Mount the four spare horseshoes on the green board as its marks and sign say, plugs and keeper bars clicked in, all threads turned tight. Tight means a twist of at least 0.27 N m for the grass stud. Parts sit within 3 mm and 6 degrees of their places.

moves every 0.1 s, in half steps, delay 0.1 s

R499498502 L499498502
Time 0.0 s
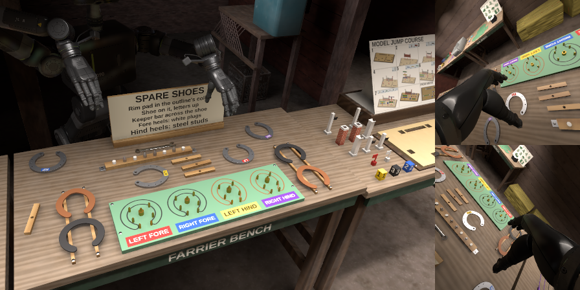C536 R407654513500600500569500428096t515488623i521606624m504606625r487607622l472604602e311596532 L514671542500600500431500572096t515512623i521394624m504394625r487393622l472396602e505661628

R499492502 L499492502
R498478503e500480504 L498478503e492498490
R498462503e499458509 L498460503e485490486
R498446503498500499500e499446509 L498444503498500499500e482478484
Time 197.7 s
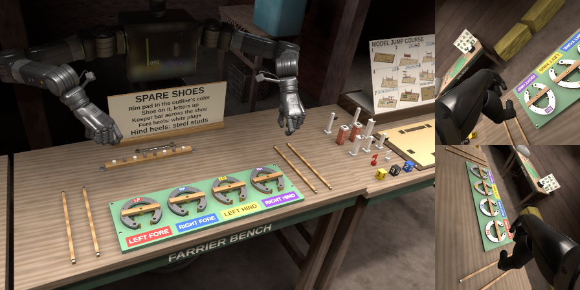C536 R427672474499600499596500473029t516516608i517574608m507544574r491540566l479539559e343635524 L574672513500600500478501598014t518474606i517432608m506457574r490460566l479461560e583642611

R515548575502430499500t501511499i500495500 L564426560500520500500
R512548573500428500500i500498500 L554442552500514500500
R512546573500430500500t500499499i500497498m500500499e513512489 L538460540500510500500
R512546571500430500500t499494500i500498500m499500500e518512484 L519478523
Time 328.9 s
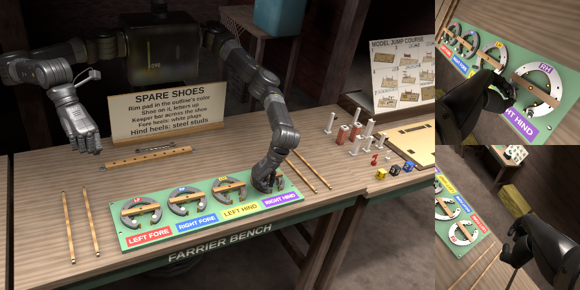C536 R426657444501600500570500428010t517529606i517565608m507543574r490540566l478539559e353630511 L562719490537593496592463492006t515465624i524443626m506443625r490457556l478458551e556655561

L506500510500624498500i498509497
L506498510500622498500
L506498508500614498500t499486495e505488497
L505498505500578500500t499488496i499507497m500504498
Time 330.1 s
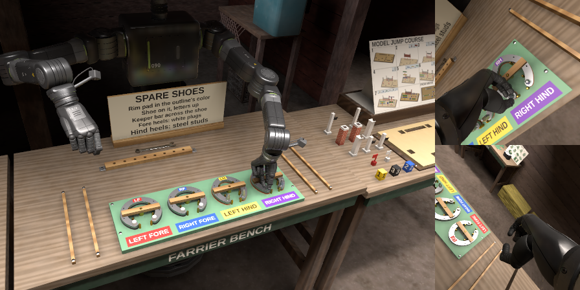C536 R426657444501600500570500428010t517529606i517565608m507543574r490540566l478539559e353630511 L562719490511593464527463411008t515466625i525443626m506443625r490457556l478458551e555652559

L498488501500458500500t500502500i500498500m500497500
L496490499498422500500t500503500i500497500m500497500
L496496499498394500500t500503500i500495500m500496500r500501502l500501501
L497498497500384500500r500503503l500501504
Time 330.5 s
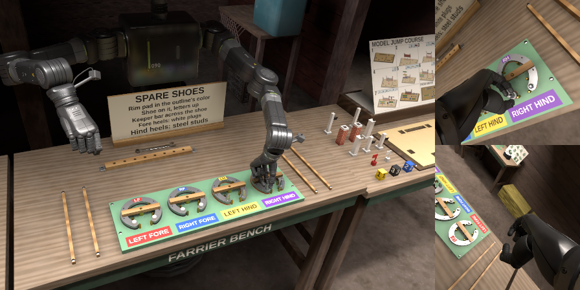C536 R426657444501600500570500428010t517529606i517565608m507543574r490540566l478539559e353630511 L562717490521593469551463423013t515468625i525440625m506440625r490457556l478458551e554652558

L497498495500382500500i499498500r500502506l500501503
L497498495500382500500m500499500r500501505l501501505e513506513
L501498496500380500500r500501504l500500503
L503498497500380500500r500501503l500500503
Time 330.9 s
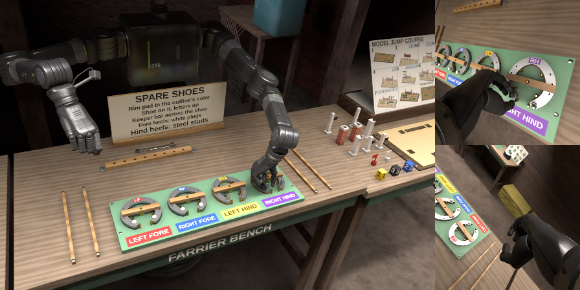C536 R426657444501600500570500428010t517529606i517565608m507543574r490540566l478539559e353630511 L562717489537593494591462483018t515470625i524436626m506437625r490460562l478460555e555654560

L503498497498382500500r500500502
L505498495498382500500r500500502
L507498497498382501500r500499502l501501502e530506532
L509498498500380502500
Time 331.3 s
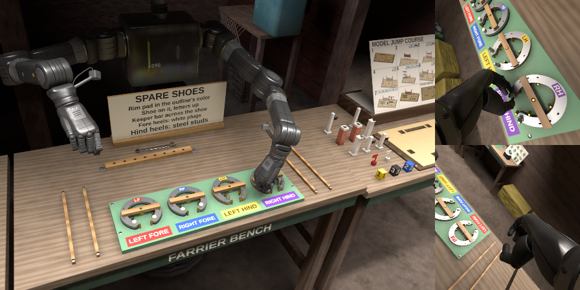C536 R426657444501600500570500428010t517529606i517565608m507543574r490540566l478539559e353630511 L562717489530593523574462555018t515470625i524436626m506437625r490460565l478460558e561657565

L508498500500382500500
L508498502500382500500
L507498504500382500500
L507498506500380500500
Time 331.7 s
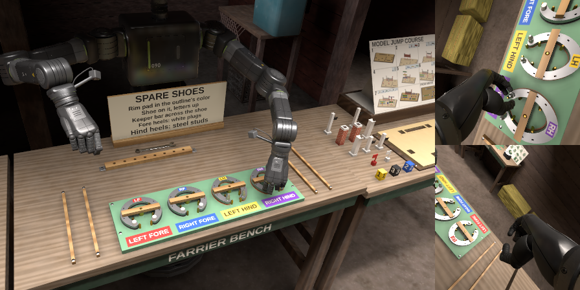C536 R426657444501600500570500428010t517529606i517565608m507543574r490540566l478539559e353630511 L563717489504593538511462592018t515470625i524436626m506437625r490460566l479461560e565658571

L507498506500382500500e503502505
L506498508500380500500e499502498
L506502508500382500500e492504492
L504508509500382500500e484512488
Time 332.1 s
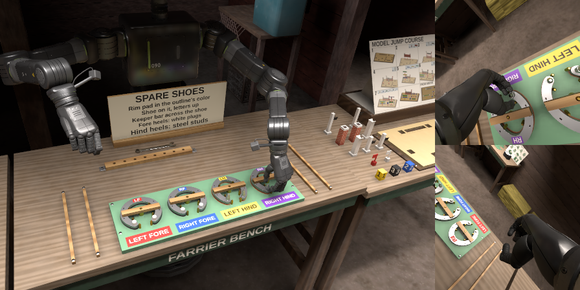C536 R426657444501600500570500428010t517529606i517565608m507543574r490540566l478539559e353630511 L563717490476593529440462570018t515470625i524436626m506437625r490460566l479461560e566659573

L503510507500404500500e483512486
L501506504500448500500
hold
L501498504
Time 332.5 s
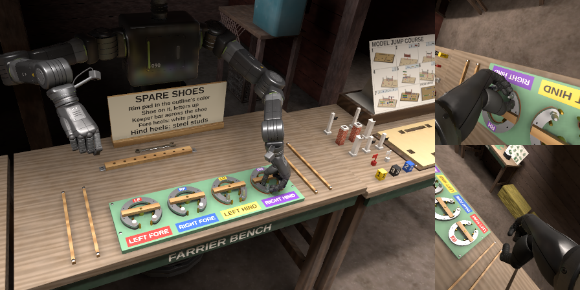C536 R426657444501600500570500428010t517529606i517565608m507543574r490540566l478539559e353631511 L563719490463593509410462522018t515470625i524437625m506437625r490460566l479461560e564661571

hold
Lt500496500i500503500m500503500
Lt500494500i500505500m500505500
L501498506t500494500i500505500m500505500
L499498504500502500500t500494500i500505500m500505500
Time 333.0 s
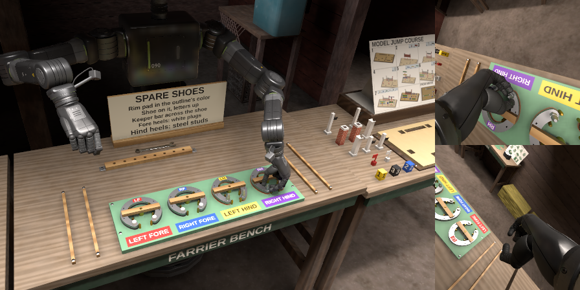C536 R426657444501600500570500428010t517529606i517565608m507543574r490540566l478539559e353631511 L563719490463593509410462521012t515467625i524440626m506440625r490460566l479461560e564661571

Lt500500499i500501500m500505500
L500498502500506500500m500505500
L500498502500510500500t500500499m500503500
L500498502498518500500t501491499i499505499m500501499r500500499l500500499
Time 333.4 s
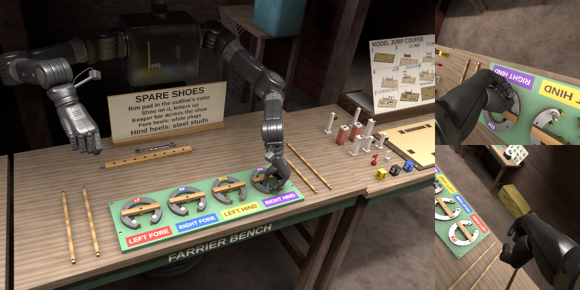C536 R426657444501600500570500428010t517529606i517565608m507543574r490540566l478539559e353631511 L563719490464593510410462523008t515466624i524441626m506445626r490460566l479461560e564661571

L500498500498530500500t501486497i499508498m500502498r500500497l500500497
L499498498500562500500l501500497
L497500495500594500500i498508497m500503498r500500497
L495500495500612502500m500504498r500500497l501499498
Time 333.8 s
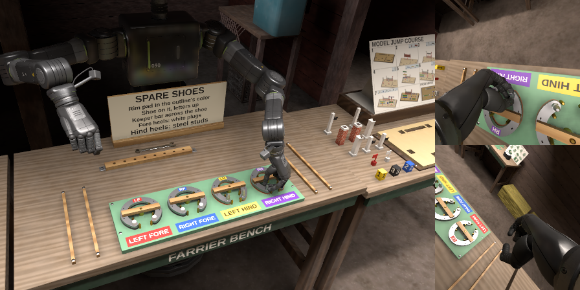C536 R426657445501600500570500428010t517529606i517565608m507543574r490540566l478539559e353631511 L563719490467593518418463543005t514464625i525441626m506446625r490460564l479461557e565661572

L495500497500616502500t503488496i498508497l500500498e506488501
L492498498500616500500t503486495i498509497r500500497l500500498
L491498502498616500500t503485495i498510497m500505498r500500497l500500498
L491498502498616500500t503484495l500499498
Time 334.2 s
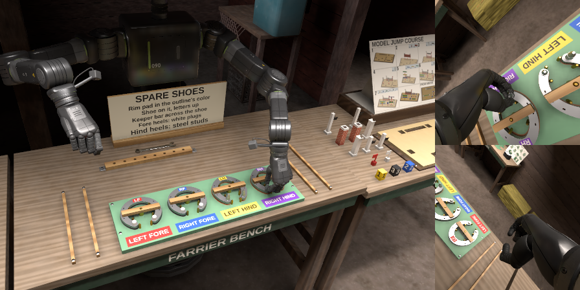C536 R426657444500600500570500428010t517529606i517565608m507543574r490540566l478539559e353631511 L563719490489593536473462588004t514463625i524441626m506446624r490460561l479460555e566659572

L491500504500618500500r500499497l500499498
L493498504500616500500l500499498
L492500506500618500500
L494500509500616500500r499499499l500499499
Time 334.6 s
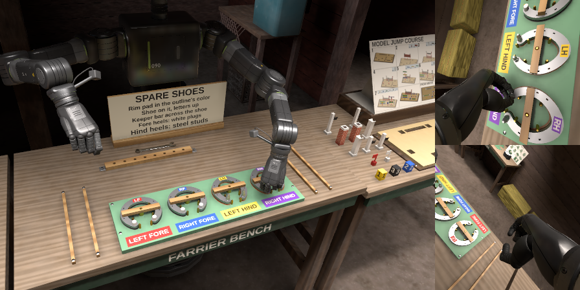C536 R426657444501600500570500428010t517529606i517565608m507543574r490540566l478539559e353631511 L562719489518593533545462581004t514463625i524441626m507446625r491459557l479459552e563658569

L495500511500618500500t502489496i498509497m499502499
L497500514500616500500t501487496r499499499e474484469
L501498515500616500500t500485495i498511496r500499499
L501498513500618500500t500484494i498511496
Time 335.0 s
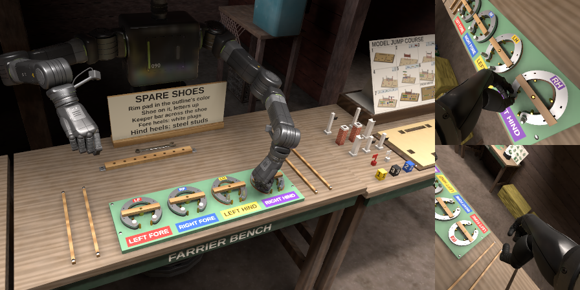C536 R426657444501600500570500428010t517529606i517565608m507543574r490540566l478539559e352630511 L562719490536593510589463525003t516463625i524441626m506449623r490458556l478458551e558656563

L502500511500610500500
L502500509500572500500t498485495i497512496m501497502
L503500507500530498500i497511496m501496502
Lt495485494
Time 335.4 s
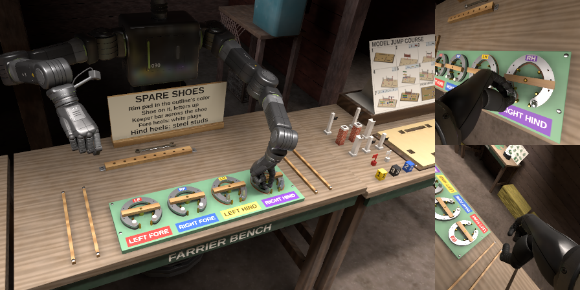C536 R425657444501600500570500428010t517529606i517565608m507543574r490540566l478539559e352630511 L561719490533593484585463462001t519463625i524441626m505452622r490458556l478458551e555654559

Lm501495503
hold
Lt497493497i499506498m500498501
Lt500500501i500501500m500500499
Lt500501500i500499500m500499500
Lt500501500i500498500m500498500
Lt500501499i500497500m500496501
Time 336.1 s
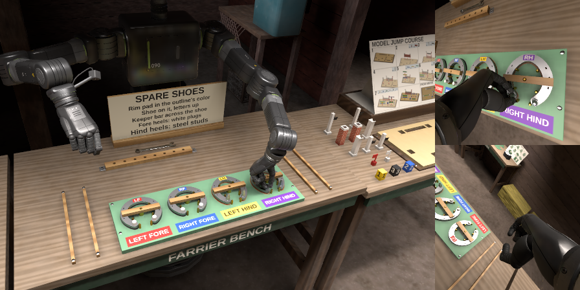C536 R426657444501600500570500428010t517529606i517565608m507543574r490540566l478539559e353630511 L561719490533593483583463459004t519465625i524440626m506452622r490458556l478458551e555654559

Lt500502500i500496500m500495501
Lt498506500i500493500m500488503r500500503l500502502
Lt497505500i500493500m501485504r500501504l501503503
Lt497503500i500494500m501485503r500503504l500502505
Lm501495501r500501505
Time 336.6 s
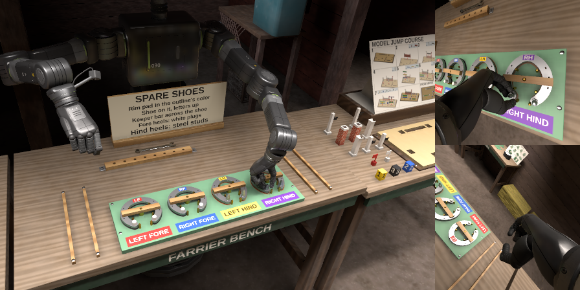C536 R426657444501600500570500428010t517529606i517565608m507543574r490540566l478539559e353630511 L562719490533593483583463459016t517470625i523437625m506440624r490458559l478460553e555654559

L503496505m500501500l500500502
L503490505t499499500i501496501r500500504l501500502
L503484505i502496501r500500502
L503478505m500501500r500500502l501500502
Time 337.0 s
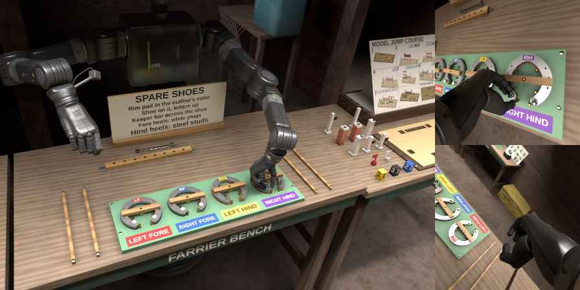C536 R426657444501600500570500428010t517529606i517565608m507543574r490540566l478539559e353630511 L562718490533593483583463459020t516470625i523434625m506436625r490459564l478461557e555654559

L503472505i501501500l500500502
L501470502i500504500
L502470500500494500500i499504500
L504470501500482500500i499503500
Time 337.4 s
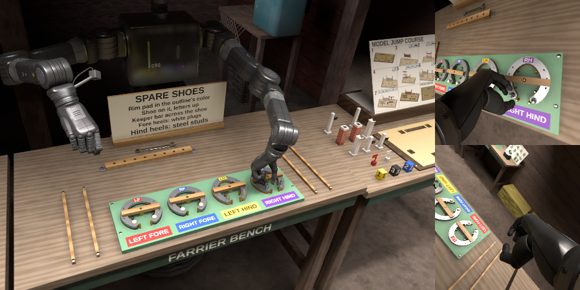C536 R426657444501600500570500428010t517529606i517565608m507543574r490540566l478539559e353630511 L562714490534593483583462459019t515470625i525434626m506437625r490459566l479461559e557653560

L509474504500466500500
L515480508500452500500
L522486509500438500500e521494517
L527490508500426502500e522496520
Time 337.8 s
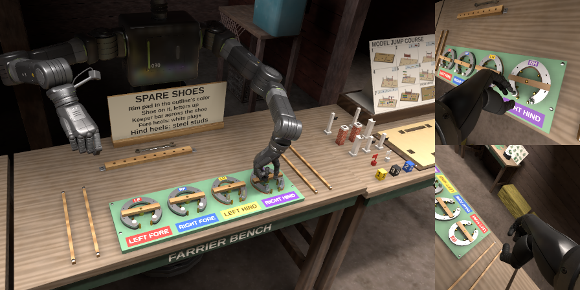C536 R426657444501600500570500428010t517529606i517565608m507543574r490540566l478539559e353630511 L564709491537593491590462477018t515470625i524436626m506437625r490459566l478461559e559651561

L527494508500420500500e523500524
L521496505500418500500e521502523
L518498504500416500500
L519498505498416500500
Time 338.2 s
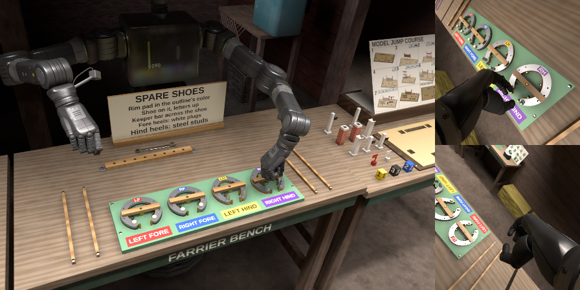C536 R426657444501600500570500428010t517529606i517565608m507543574r490540566l478539559e353631511 L568708492536593511589462526018t515470625i524437626m506437625r490459566l478461559e563651566

L523500507498416500500
L530504511500416500500
L530508511500420500500
L526512510500430500500
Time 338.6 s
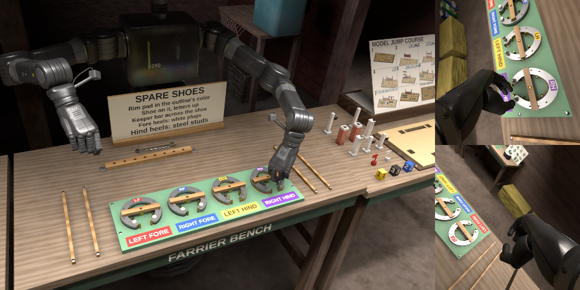C536 R426657444501600500570500428010t517529606i517565608m507543574r490540566l478539559e353631511 L573708494524593529560462571018t515470625i524437626m506437625r490459566l478461559e568652572

L519516506498444500500
L513516505500458500500
L505514503500474500500
L501506502500488500500
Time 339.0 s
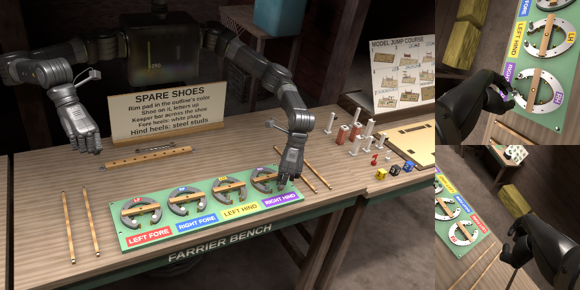C536 R426657444501600500570500428010t517529606i517565608m507543574r490540566l478539559e353631511 L576711495511593536526462589018t515470625i524437626m506437625r490459566l478461559e570654575

hold
hold
L500504502
L498512501
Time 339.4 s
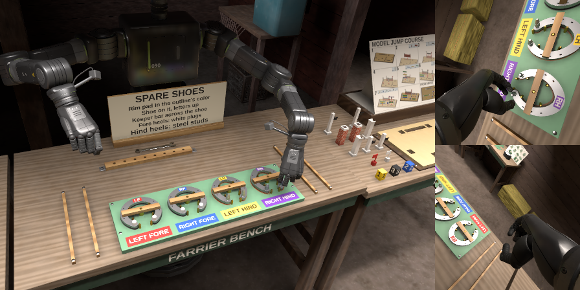C536 R426657444501600500570500428010t517529606i517565608m507543574r490540566l478539559e353631511 L576713495509593537521462590018t515470625i524437626m506437625r490459566l478461559e570655576

L498520501
L498522501
L499518504
L499512504498500500500
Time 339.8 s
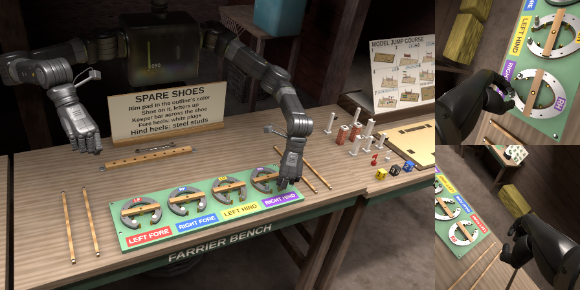C536 R426657444501600500570500428010t517529606i517565608m507543574r490540566l478539559e353631511 L576716495509593537522462590018t515470625i524437626m506437625r490459566l478461559e569657575

L501504502
hold
hold
hold
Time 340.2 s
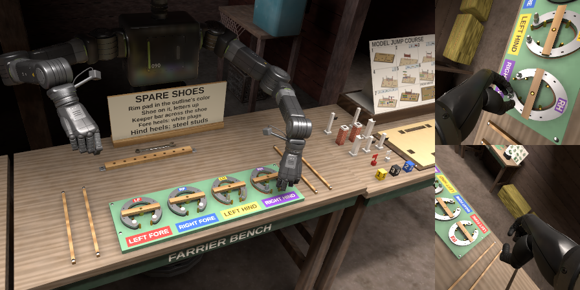C536 R426657444501600500570500428010t517529606i517565608m507543574r490540566l478539559e353631511 L576718495509593536522463590018t515470625i524437626m506437625r490459566l478461559e569657576

L501498502500498500500
L501498502500494500500
L501496502500488500500i500500499
L503494503500474500500e505492503
L505494503500442500500
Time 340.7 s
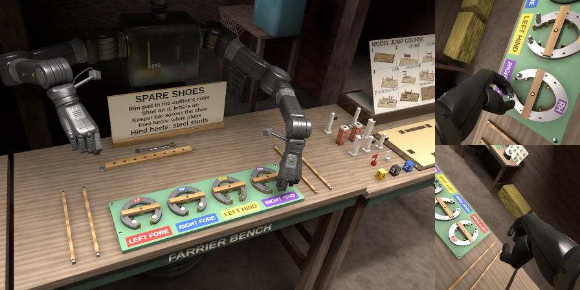C536 R426657444501600500570500428010t517529606i517565608m507543574r490540566l478539559e353631511 L576718495507593537518463591018t515470625i524437625m506437625r490459566l478461559e569657576

L507496504500410500500i500500501
L507498506500392500500
L507498506500386500500
L504498507498384500500
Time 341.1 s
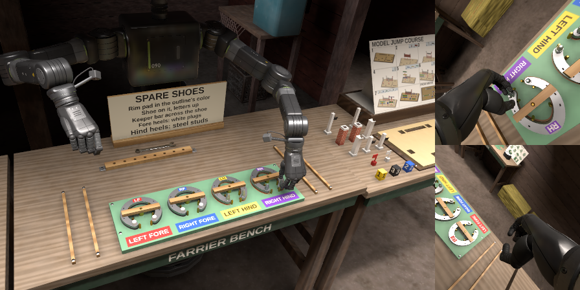C536 R426657444501600500570500428010t517529606i517565608m507543574r490540566l478539559e353631511 L576717496488593536469462587018t515470625i524437626m506437625r490459566l478461559e571657578

L504500507498384500500e497502495
L504498509500384502500
L502496509500386502500
L500498510500384500500
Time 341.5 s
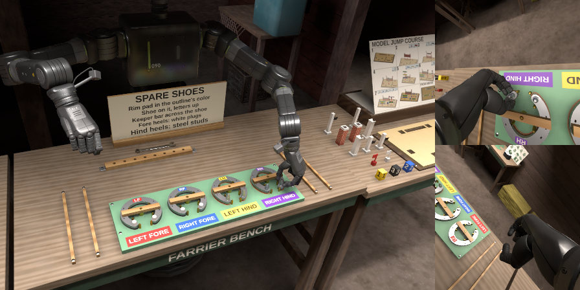C536 R426657444501600500570500428010t517529606i517565608m507543574r490540566l478539559e353631511 L577717496466593515416463539018t515470625i524437626m506437625r490459566l478461559e571658578

L500500510500384500500
L498498508500386500500e476506472
L496498507500386500500e474502469
L494498507500386500500
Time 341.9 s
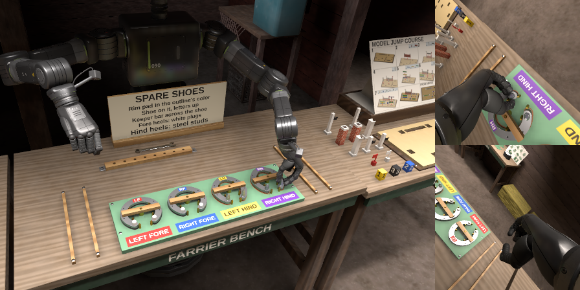C536 R426657444501600500570500428010t517529606i517565608m507543574r490540566l478539559e353631511 L576717496465593486413462467018t515470625i524437626m506437625r490459566l478461559e567660574

L494498507500386502500
L494502507500386502500
L492502506500392500500
L495502505502430500500
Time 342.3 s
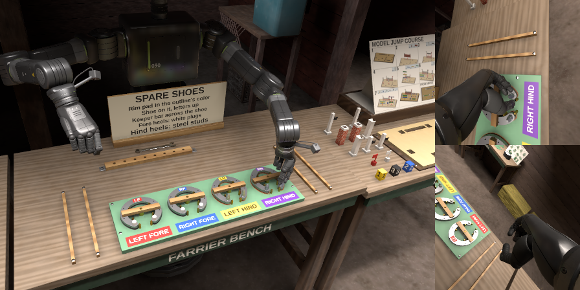C536 R426657444501600500570500428010t517529606i517565608m507543574r490540566l478539559e353631511 L576717496485592465463462416018t515470625i524437626m506437625r490459566l478461559e561662569

L499500504500470500500
L501498502
hold
Lm500499500
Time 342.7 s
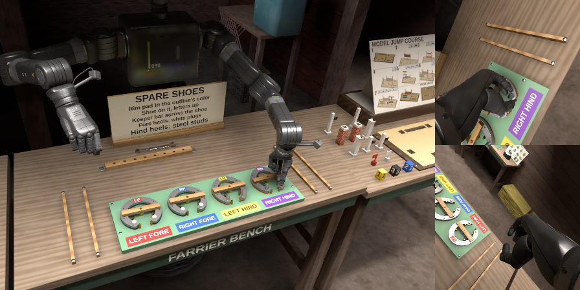C536 R426657444501600500570500428010t517529606i517565608m507543574r490540566l478539559e353631511 L576718496496593462491462408017t515470625i524437626m506437625r490459566l478461559e559662566

Lt500493499i500506499m500505500
L502498500500502500500
Lt500494500i500506500m500505500
L501496502502502500500t500501500i500502500m500505500
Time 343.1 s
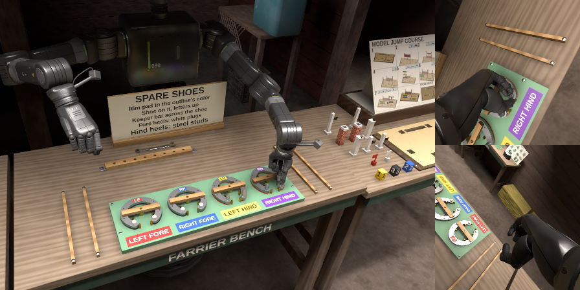C536 R426657444501600500570500428010t517529606i517565608m507543574r490540566l478539559e353631511 L576718496496593463490462408009t515466625i524442625m506441625r490459566l478461559e559662566

L501498502500504500500t501496498m500503498
L501498502500508500500t501489496i499503498m500505497r500500498l501499498
L501498502500514500500t502484495i499505498m499506496r500500497
L503498503500522500500t501486496m499507497l501500497
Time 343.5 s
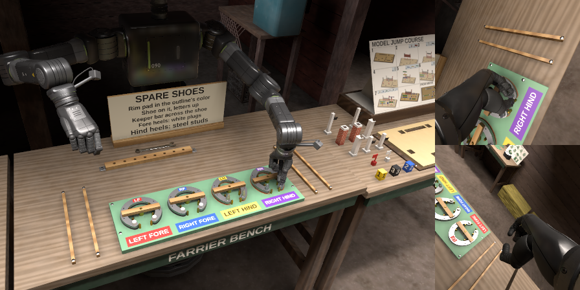C536 R426657444501600500570500428010t517529606i517565608m507543574r490540566l478539559e353631511 L576718496494593463486463408008t515465624i524443625m507441625r490459565l479461558e559662566

L505498503498546500500i499505498r500500497l500500498e516494510
L508498502498582500500m500508497r500500497l500500498
L508498500500610500500r500500497l500500498
L509498498500622500500
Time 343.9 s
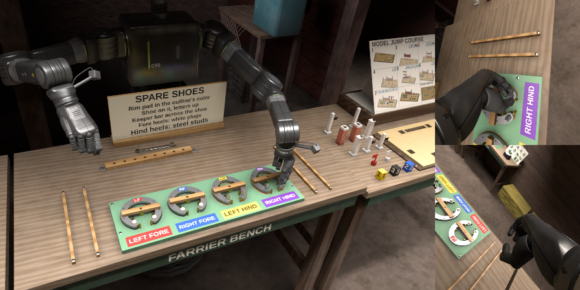C536 R426657444501600500570500428010t517529606i517565608m507543574r490540566l478539559e353630511 L576718496480593468450463422006t516464624i524443625m506442625r490459561l479460555e561661568

L507498496500622502500r500499497l500499498
L505498495500622502500e529486527
L503498495500622500500t499487495m500506497r500499497l500499498
L501498494498624500500
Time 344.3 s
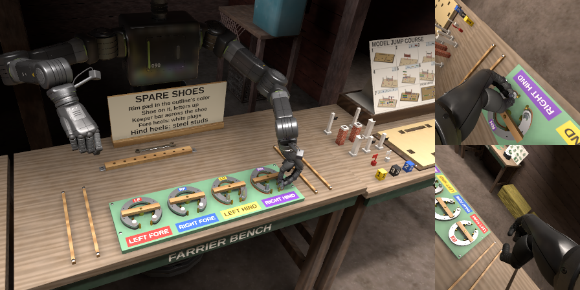C536 R426657444501600500570500428010t517529606i517565608m507543574r490540566l478539559e353630511 L577718496463593494409462485006t516464624i524443625m506442625r490459558l478459553e567660574

L499498494498624500500
L497498495500624502500r499499499l500499499
L495498495500622500500e507490504
L495498497500622500500
